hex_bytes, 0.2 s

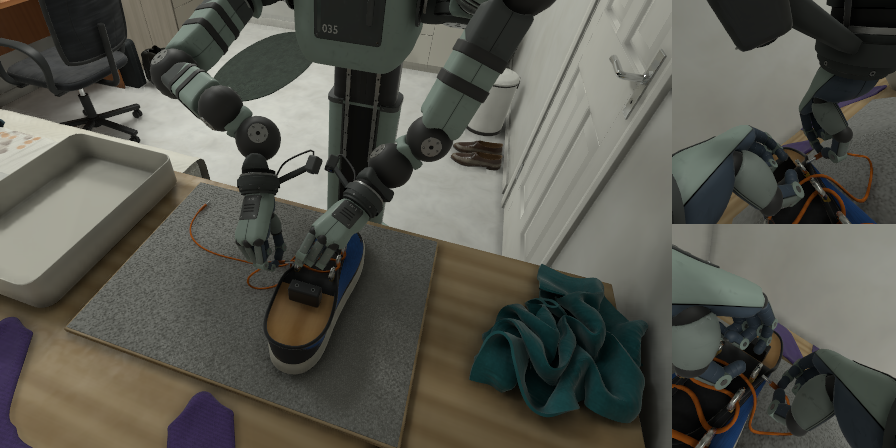R -79 487 390, 31 92 -23, -35 -11 -93, 0, tips 15 32 90, 16 45 92, 6 37 58, -8 35 51. L -32 464 378, -48 84 -24, 37 45 81, 7, tips 14 -25 91, 15 -53 92, 5 -36 62, -8 -34 55. Base. Camera 582, 2 71 71, 100 -3 0

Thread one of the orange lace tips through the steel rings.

85F7FC81E800800800FFF8008008008008008008008008008008008008007FD82D8007E57DCE93800800800800800800800800800800800800800800800
